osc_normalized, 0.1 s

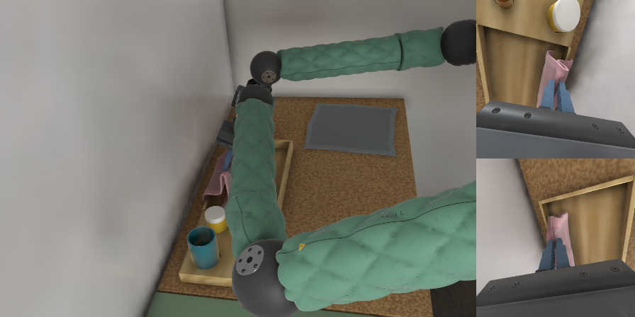R 993 -43 126, 34 18 -92, -81 -44 -39, 5. L 907 116 127, 35 18 -92, 81 44 39, 8. Base. Camera 199 801 875, 56 -57 -59, -76 -64 -10

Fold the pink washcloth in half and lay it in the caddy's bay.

[-0.052, -0.026, -0.071, 0.000, 0.000, 0.000, 0.89, -0.054, -0.029, -0.063, 0.000, 0.000, 0.000, 0.91, 0.000, 0.000, 0.000]
